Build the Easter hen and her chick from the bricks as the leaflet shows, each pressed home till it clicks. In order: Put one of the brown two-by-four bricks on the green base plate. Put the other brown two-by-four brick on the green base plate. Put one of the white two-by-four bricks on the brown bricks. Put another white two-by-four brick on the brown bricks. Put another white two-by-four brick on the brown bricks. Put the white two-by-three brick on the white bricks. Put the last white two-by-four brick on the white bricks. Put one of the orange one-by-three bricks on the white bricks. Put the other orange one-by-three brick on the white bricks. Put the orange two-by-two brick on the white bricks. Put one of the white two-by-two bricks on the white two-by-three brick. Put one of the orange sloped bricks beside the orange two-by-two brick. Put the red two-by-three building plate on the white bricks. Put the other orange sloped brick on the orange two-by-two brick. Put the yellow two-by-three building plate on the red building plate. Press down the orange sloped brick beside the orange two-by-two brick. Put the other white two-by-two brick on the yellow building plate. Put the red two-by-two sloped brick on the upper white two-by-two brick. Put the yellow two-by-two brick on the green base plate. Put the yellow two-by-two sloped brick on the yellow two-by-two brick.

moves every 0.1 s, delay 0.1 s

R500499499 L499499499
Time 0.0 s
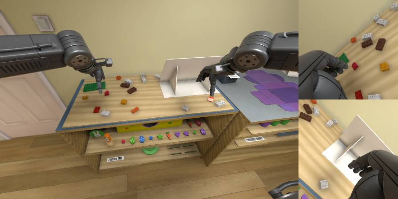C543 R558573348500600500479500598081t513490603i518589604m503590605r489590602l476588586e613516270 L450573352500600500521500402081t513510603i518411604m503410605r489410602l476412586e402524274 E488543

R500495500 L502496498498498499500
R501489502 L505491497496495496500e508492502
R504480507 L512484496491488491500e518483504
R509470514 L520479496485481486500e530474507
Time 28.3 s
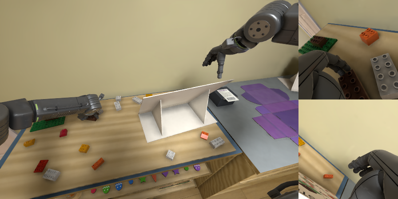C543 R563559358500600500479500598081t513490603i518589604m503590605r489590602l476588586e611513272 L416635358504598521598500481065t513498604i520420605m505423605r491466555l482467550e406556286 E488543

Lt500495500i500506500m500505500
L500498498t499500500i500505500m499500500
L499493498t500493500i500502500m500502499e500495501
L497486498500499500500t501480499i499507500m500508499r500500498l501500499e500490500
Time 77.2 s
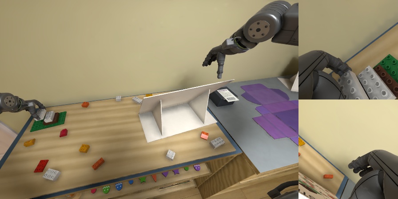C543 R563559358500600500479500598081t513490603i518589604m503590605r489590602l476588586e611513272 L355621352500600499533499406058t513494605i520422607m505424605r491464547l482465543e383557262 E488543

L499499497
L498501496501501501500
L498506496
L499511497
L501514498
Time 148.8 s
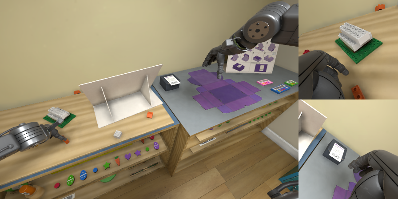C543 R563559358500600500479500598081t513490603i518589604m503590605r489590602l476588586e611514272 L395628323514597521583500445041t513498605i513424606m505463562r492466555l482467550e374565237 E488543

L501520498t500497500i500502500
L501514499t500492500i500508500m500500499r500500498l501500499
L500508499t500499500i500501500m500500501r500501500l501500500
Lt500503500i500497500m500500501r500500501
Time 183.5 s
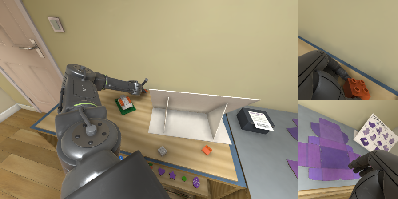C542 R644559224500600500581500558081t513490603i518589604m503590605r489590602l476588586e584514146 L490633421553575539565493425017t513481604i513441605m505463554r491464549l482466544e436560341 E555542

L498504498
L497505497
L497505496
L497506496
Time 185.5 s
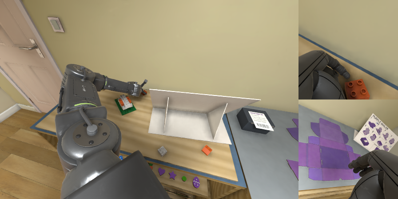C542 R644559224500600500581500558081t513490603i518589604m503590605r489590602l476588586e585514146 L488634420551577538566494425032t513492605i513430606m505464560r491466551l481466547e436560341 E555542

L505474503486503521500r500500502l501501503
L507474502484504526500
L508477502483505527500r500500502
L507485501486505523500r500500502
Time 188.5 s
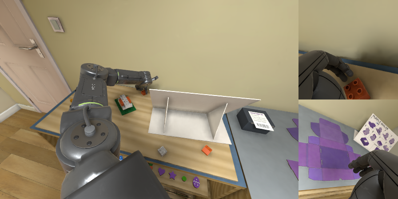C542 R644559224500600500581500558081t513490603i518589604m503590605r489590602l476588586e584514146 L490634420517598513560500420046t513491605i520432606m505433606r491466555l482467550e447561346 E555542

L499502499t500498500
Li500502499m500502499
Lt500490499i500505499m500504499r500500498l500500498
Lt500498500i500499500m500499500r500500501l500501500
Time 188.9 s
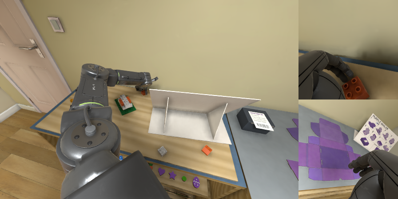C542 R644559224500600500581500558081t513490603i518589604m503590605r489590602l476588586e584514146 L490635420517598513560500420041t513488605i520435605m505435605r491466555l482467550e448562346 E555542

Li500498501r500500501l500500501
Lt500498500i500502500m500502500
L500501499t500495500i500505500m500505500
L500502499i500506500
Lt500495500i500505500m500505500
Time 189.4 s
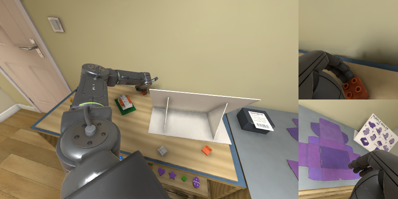C542 R644559224500600500581500558081t513490603i518589604m503590605r489590602l476588586e584514146 L490635420517598513560500420035t513484605i520437605m505437605r491466556l482467550e448562347 E555542

Lt500495500i500505500m500505500
Lt500495500i500506500m500505500
L500499499t500494499i500503499m500502499l501500499
L500493499t501483495i499508498m500507497r500500498l501500498
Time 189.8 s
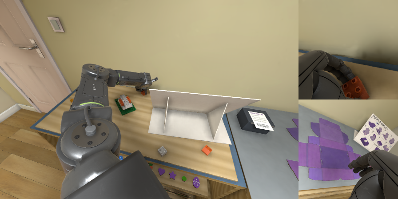C542 R644559224500600500581500558081t513490603i518589604m503590605r489590602l476588586e584514146 L490636421517598513560500420029t513482605i520442606m505441605r491466556l482467550e448562347 E555542

L499486498t503472490i498512496m500511495
L495474492t503471489i498514496m499513495r500500497l500500498
L490465483500501500500t503471489i498516495m499515495l500500498
L483460469500503500500r500500498
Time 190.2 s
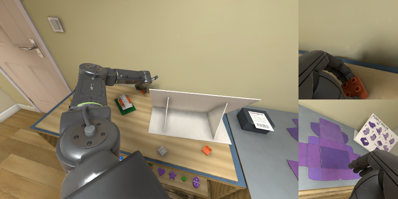C542 R644559224500600500581500558081t513490603i518589604m503590605r489590602l476588586e584514146 L489630419517598513560500420026t513480604i520441605m505441605r492466553l482467548e444560345 E555542

L476460456500504500500r500500498l501500498
L470464444500505500500r500500498e443489464
Re501502501 L465470437500506500500e440493456
L463477433500506500500r500500498l500500498
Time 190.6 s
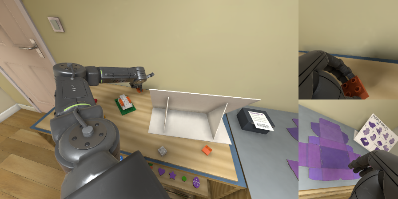C542 R644559224500600500581500558081t513490603i518589604m503590605r489590602l476588586e584514146 L481617404517598513556501417026t513480604i520441605m505441605r492466551l483467546e427556335 E555542

L463484432499506500500
L467492437499506500500e456485450
L471498445499505500500m500515494r500499498l500499499
L479505459499504500500
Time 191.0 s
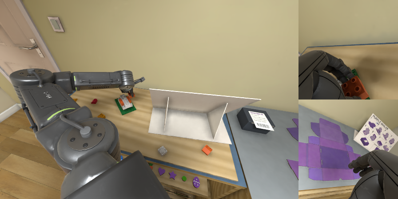C542 R644559224500600500581500558081t513490603i518589604m503590605r489590602l476588586e585514146 L471614384518598512551501414026t513480604i520441605m505441605r492466549l482467544e412553319 E555542

L486509472
L492508485
L496505493
hold
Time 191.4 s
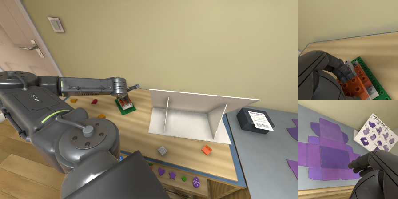C542 R644560224500600500581500558081t513490603i518589604m503590605r489590602l476588586e585514146 L467617377518598511549501413026t513480604i520442605m506441605r492465548l482466544e409551314 E555542

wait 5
L499500500
hold
hold
hold
L499502498500499500500
L499504498
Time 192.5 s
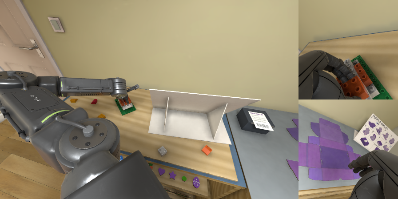C542 R644560224500600500581500558081t513490603i518589604m503590605r489590602l476588586e585514146 L467617377518598511549500413026t513480604i520442605m506441605r492465548l482466544e409551314 E555542

L499506498501498500500
L499506499
hold
L500501499500500500500
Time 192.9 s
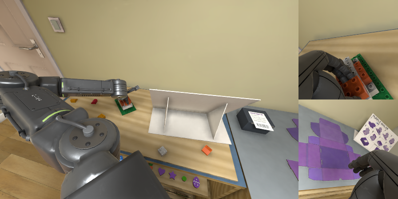C542 R644560224500600500581500558081t513490603i518589604m503590605r489590602l476588586e585514146 L467619377518598512551501414026t513480604i520442605m506441605r492465548l482466544e409551315 E555542

hold
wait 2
L499500500
L498501500
L498502500
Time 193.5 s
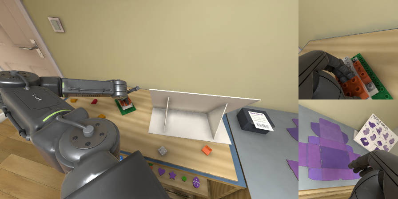C542 R644560224500600500581500558081t513490603i518589604m503590605r489590602l476588586e585514146 L467619377518598511550501414026t513480604i520442605m506441605r492465548l482466544e409551315 E555542

L499504500
L499506500
L499508500
L499509500
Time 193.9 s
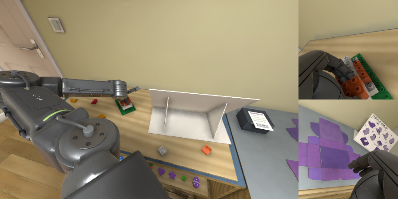C542 R644560224500600500581500558081t513490603i518589604m503590605r489590602l476588586e585514147 L467620378518598512550501414026t513480604i520442605m506442605r492465548l482466544e409551316 E555542

L499510500
hold
Lt504471489r500499499l500499499
hold
hold
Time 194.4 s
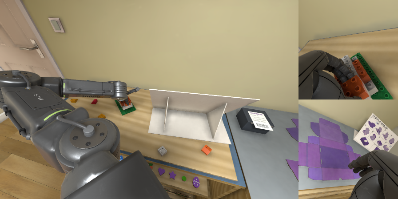C542 R644560224500600500581500558081t513490603i518589604m503590605r489590602l476588586e585514147 L467621378518598512550501414026t514480604i520442605m506442605r492465547l482465543e409551316 E555542

L499505500500500500500t501485496i499508498m499508498
L499503499t499500500i499500500m500501500r500501500l500501501
R499499501 L500502499500499500500t500501500i500499500m500499500
L500500499t500501500i500499500m500499500
Lt500501500i500498500m500498500
L500497499t500502500i500497500m500497501
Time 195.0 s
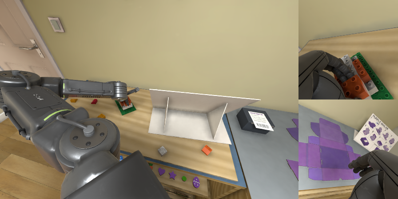C542 R644560224500600500581500558081t513490603i518589604m503590605r489590602l476588586e585514146 L467621377517598512551502414030t513483604i520440605m506440604r492466547l482466543e410551315 E555542

L500492500t500509500i500492500m500490501r500500503l500500501
L501487501500502500500t500512500i500487500m499483500r500501503l500500503
L506483507500507501500t499514500i500486500m499484500r500501506l500501502
L514481514500514502500m499492500l501501504
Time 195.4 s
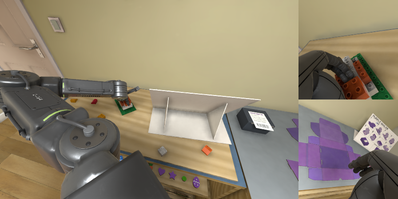C542 R644560224500600500581500558081t513490603i518589604m503590605r489590602l476588586e585514146 L467618377518598512550501413052t513492605i520429605m506427605r492466550l481466545e409551315 E555542

L524483525499523503500r500500504
L534487534498531504500l500500501e515504522
L541492542498538505500l500500501
L545496546499542505500r500500501l500500501
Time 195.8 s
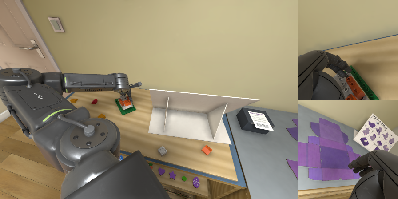C542 R644560224500600500581500558081t513490603i518589604m503590605r489590602l476588586e585514146 L475614385516599506527501404065t512499604i520423605m505422605r492467555l482467548e413551321 E555542

L547500548501544505500t500499500l501500502
L548503548502545505500
L549506547502545505500l500500501
L549507547503545505500
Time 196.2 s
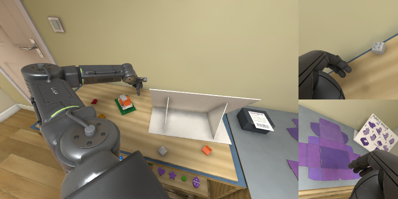C542 R644559224500600500581500558081t513490603i518589604m503590605r489590602l476588586e585514146 L489614400511599498479500402064t512499604i520422605m505422605r492467555l483467550e424553333 E555542

L549511547504545505500
L547514547505544505500
L543517542505540504500
L537518536505534502500
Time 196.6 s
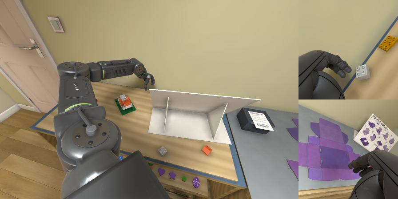C542 R644559224500600500581500558081t513490603i518589604m503590605r489590602l476588586e585514146 L502617413504600496440499420064t512499604i520422605m505422605r492467555l482467550e437557342 E555542

L528518525504525501500
L518517516503517501500
hold
L504506503
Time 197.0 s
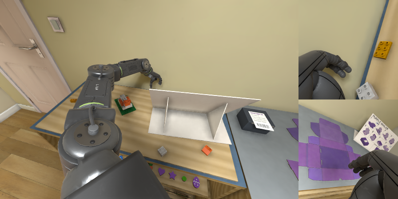C542 R644559224500600500581500558081t513490603i518589604m503590605r489590602l476588586e584514146 L512623423500600499417500444064t512499604i520422605m505422605r492467555l482467550e457564349 E555542

hold
hold
hold
hold
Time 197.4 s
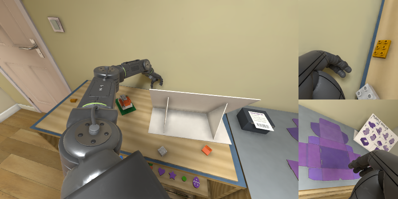C542 R644559224500600500581500558081t513490603i518589604m503590605r489590602l476588586e584514146 L513624424500600500416500445064t512499604i520422605m505422605r492467555l482467550e458565349 E555542

L499504499t500495500i499505500m500505500
L499509499
L499516500t500495500i500505500m500505500
L500521500t500495500i500505500m500505500
L500522500i500505500m500505500
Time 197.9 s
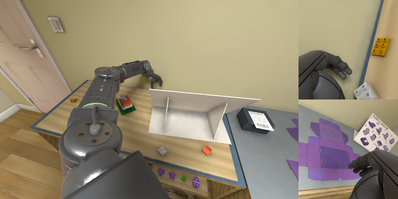C542 R644559224500600500581500558081t513490603i518589604m503590605r489590602l476588586e584514146 L513628424500600500416500445053t512494604i520428605m505427605r492467555l482467550e460567349 E555542

L500520499t500496500i500505500m500505500
L500516499t500496500i500505500m500505500
L500511499t500496500i500505500m500505500e507503499
L499507499t500496500i500505500m500505500
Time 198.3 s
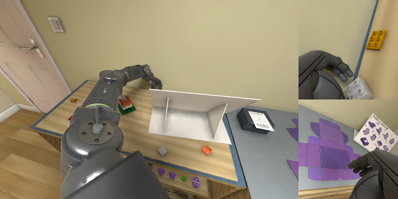C542 R644559224500600500581500558081t513490603i518589604m503590605r489590602l476588586e584514146 L513634424500600500416500445042t512489604i520434605m505434606r492467555l482467550e462570349 E555542

Lt500496500i500505500m500505500
Lt500496500i500505500m500505500
Lt500496500i500505500m500505500
Lt500496500i500505500m500505500
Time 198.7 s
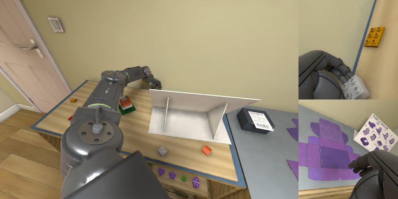C542 R644560224500600500581500558081t513490603i518589604m503590605r489590602l476588586e584514146 L513636425500600500416500445031t512484605i520441605m505440606r492467555l482467550e463570349 E555542

Lt500501500i500503500m500506500
Lt501493499i500503499m500503499
Lt502481496i499507498m500507497r500500498l500500498
Lt503470490i498512496m500511494
Lt503470490i498513496m500513494r500500497l501500498
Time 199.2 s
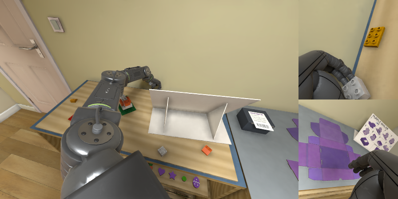C542 R644560224500600500581500558081t513490603i518589604m503590605r489590602l476588586e584514146 L513636425500600500416500445027t513482605i520443605m505443605r492467554l482467549e463570349 E555542

Lt503470489i498516495m499515494l501499498
Lr500500498
L500498498r500500498l500500498
Lt502471489r500500498l500500498
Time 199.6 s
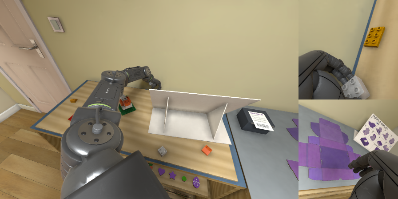C542 R644560224500600500581500558081t513490603i518589604m503590605r489590602l476588586e584514146 L513636425500600500416500445026t513481604i519443605m505443605r492467552l483466547e463570349 E555542

hold
Lr500500498l500500498
hold
hold
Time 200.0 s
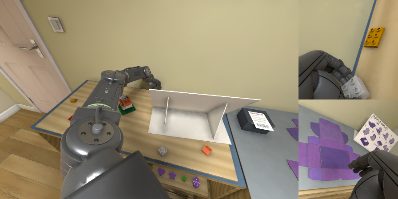C542 R644560224500600500581500558081t513490603i518589604m503590605r489590602l476588586e584514146 L513636424500600500416500445026t513481604i519443605m505443605r492467549l482466544e463570349 E555542

L499492498i499516495r499499499l500499499
L497484497
L487475492
L475470486500501500500
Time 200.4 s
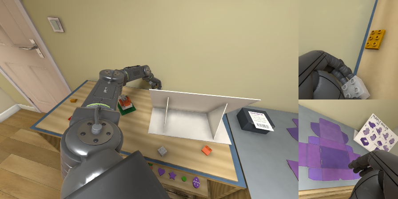C542 R644560224500600500581500558081t513490603i518589604m503590605r489590602l476588586e584514146 L512632424500600500416500445026t513481604i520443605m505443605r491466548l482465543e460567349 E555542

L460467478r500499499
L449467472500502499500
L440470468500502499500
L437473465499503499500
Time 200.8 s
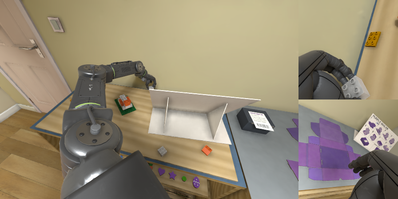C542 R644560224500600500581500558081t513490603i518589604m503590605r489590602l476588586e585514146 L498622416501600501416501446026t512481604i520443605m505443605r492465547l482465543e441560344 E555542

L435477464499503500500
L434480463499503500500e447478462
L433484463e451482459
L434488464499502500500
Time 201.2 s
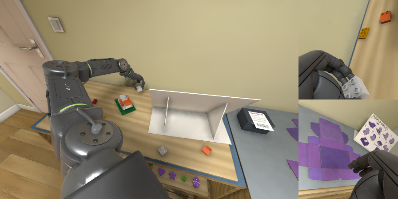C542 R644559224500600500581500558081t513490603i518589604m503590605r489590602l476588586e585514146 L478616406501600501414501449026t512481604i520443605m505443605r492465547l482465543e424552332 E555542

L440494467499502500500
L449499471499502500500
L463504479499502500500
L475508486
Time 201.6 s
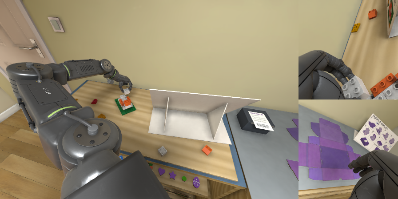C542 R644559224500600500581500558081t513490603i518589604m503590605r489590602l476588586e585514146 L461615396501600500413501450026t512481604i520443605m505443605r492465547l482465543e414549321 E555542

hold
L494504496
hold
hold
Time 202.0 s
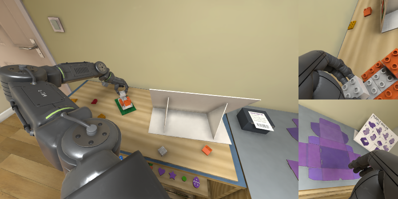C542 R644559224500600500581500558081t513490603i518589604m503590605r489590602l476588586e585514146 L458617395501600500413500451026t512481604i520443605m505443605r492465547l482465543e413549320 E555542

hold
L499502500500499499500
L499504501500499498500
L499506501499499497500
L499506500
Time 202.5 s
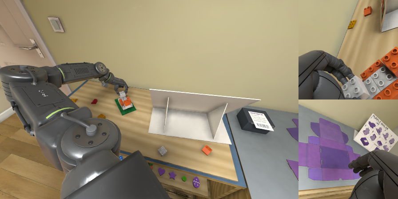C542 R644559224500600500581500558081t513490603i518589604m503590605r489590602l476588586e585514146 L458618395502600499413502450026t512481604i520443605m505443605r492465547l482465543e413550320 E555542

hold
hold
hold
hold
L500502499
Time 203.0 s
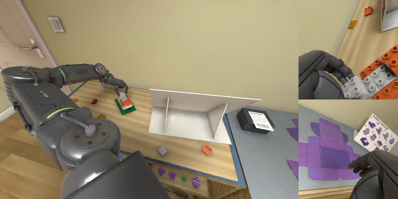C542 R644559224500600500581500558081t513490603i518589604m503590605r489590602l476588586e585514146 L458619395503600499413502450026t512481604i520443605m505443605r492465547l482465543e413551320 E555542

L500504499
L500505499
L500507499
L500508499
L500509500
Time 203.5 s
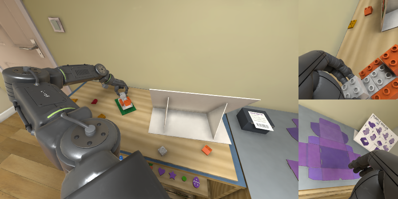C542 R644560224500600500581500558081t513490603i518589604m503590605r489590602l476588586e585514147 L458620395503600499413502450026t512481604i520443605m505443605r492465547l482465543e413551321 E555542

hold
hold
hold
hold
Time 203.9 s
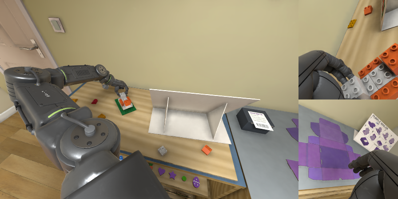C542 R644560224500600500581500558081t513490603i518589604m503590605r489590602l476588586e585514147 L458620396503600499413503450026t512482604i520444605m505443605r492465547l482465543e413552322 E555542

L499504499500500500500t502484497i499508498m500507498
L499502498t500499500i500500501m500500501
L499501498t500501500i500499500m500499500
L499500499t500501500i500499500m500499500
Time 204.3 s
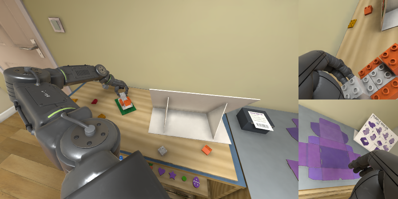C542 R644560224500600500581500558081t513490603i518589604m503590605r489590602l476588586e585514147 L458620395503600499414502450028t512483604i520442606m505442606r492465547l482465543e413551321 E555542

L499498499500500499500t500502499i500498499m500498499
L500495499t500502500i500498500m500498500
L500490499t501507500i500492500m500492500r500501503l500500501
L500482498t501510500i500487500m500487500l500501504
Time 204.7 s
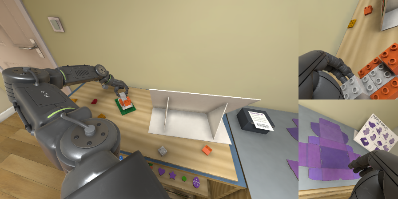C542 R644559224500600500581500558081t513490603i518589604m503590605r489590602l476588586e585514146 L458620395504600499414503450033t512486604i520440605m505440605r492465547l482465543e413551320 E555542

L502469497t501513500i500484500m500484500
L506456496500501500500r500500505l500501502
L514443492499503500500r500500504l500500501
L523434487498504499500t500501501l500500501
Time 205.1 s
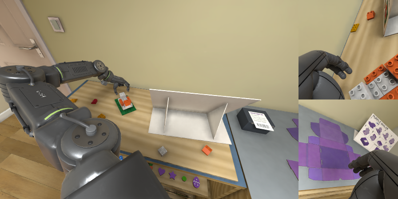C542 R644559224500600500581500558081t513490603i518589604m503590605r489590602l476588586e585514146 L459610394504600499413503450063t513498604i520423606m505423605r492466553l482467547e412548318 E555542

L532432481497505499500r500500502
L540434476497506499500l500500501
L548439471496506498500l500500501
L552445466496506498500
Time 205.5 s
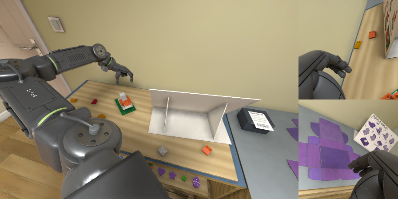C542 R644559224500600500581500558081t513490603i518589604m503590605r489590602l476588586e585514146 L470589389505600496411502455064t512499605i520423605m505422605r492466555l481466548e412543317 E555542

L556451462495505497500l501501502
L559457459495503497500l501500501
L561463455495501497500l501500501
L562468453495499497500
